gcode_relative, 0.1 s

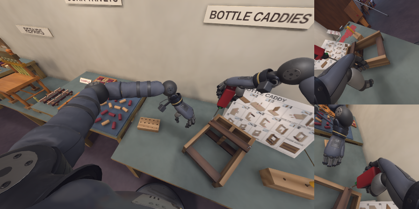R 570 -149 334, 4 4 -100, 60 80 6, 32, tips -6 22 121, 22 65 124, 6 73 125, -12 71 122, -27 68 109. L 476 4 178, 3 -1 -100, 19 98 0, 38, tips 15 -20 124, 21 -73 125, 4 -74 125, -12 -74 121, -28 -76 110. Base. Head 20 47. Camera 126 26 675, 64 23 -73, 34 -94 0

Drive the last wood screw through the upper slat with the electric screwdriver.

T1 G91 G1 X0.3 Y-1.2 Z0.4 A0.0 B0.0 C0.0 S16.7
T2 G91 G1 X0.8 Y-18.9 Z-11.8 A0.1 B-0.1 C-3.9 S38.0
